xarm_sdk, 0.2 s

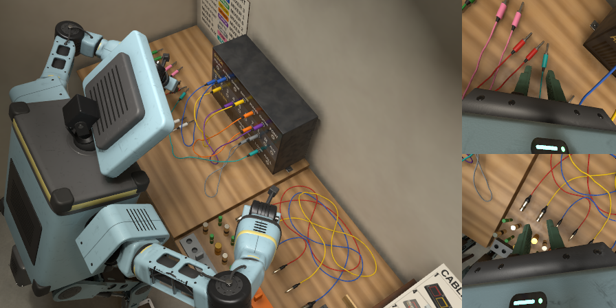R 474 -305 176, 26 27 -93, 70 -71 -1, 30. L 522 380 96, 44 25 -86, 48 -88 -1, 29. Base. Camera 10 -743 1519, 32 43 -84, 84 -53 5
right.set_servo_cartesian([473.7, -305.5, 175.7, -179.2, -22.0, 44.4])
right.set_gripper_position(230)
left.set_servo_cartesian([521.6, 379.5, 96.0, -179.5, -30.2, 28.3])
left.set_gripper_position(226)
base.move(0.0, 0.0, 0.0)

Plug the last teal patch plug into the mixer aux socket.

right.set_servo_cartesian([473.7, -305.5, 175.6, -179.2, -22.0, 44.4])
left.set_servo_cartesian([561.8, 385.9, 73.5, -179.6, -34.9, 29.3])
base.move(0.2, 0.0, 0.0)
